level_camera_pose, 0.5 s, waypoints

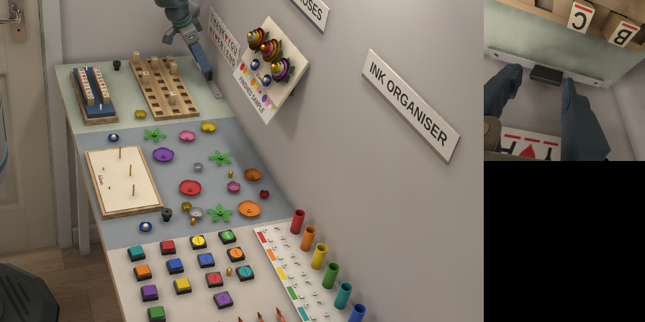R -3 979 1745, 42 89 17, -36 0 93, 68. Base. Camera 1886, 8 62 78, 99 -13 0
R499745686542589517464500593068 B500500500

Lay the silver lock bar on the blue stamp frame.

R501752685543589517463500593068
